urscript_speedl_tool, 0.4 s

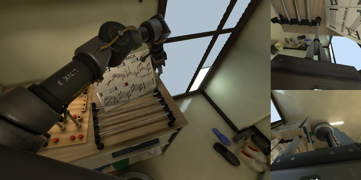R 482 311 154, 0 100 0, 34 0 -94, 110. L 148 470 556, 28 96 3, -13 0 99, 13. Head 13 49. Camera 705, 0 76 65, 100 0 0

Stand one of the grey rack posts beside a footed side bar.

speedl(in_tool([0.000, 0.000, 0.000, 0.00, 0.00, 0.00]), a=5) # right
rq_move(0) # right
speedl(in_tool([0.003, 0.001, 0.010, 0.00, 0.00, 0.00]), a=5) # left
rq_move(255) # left
set_head([0.00, 0.00])
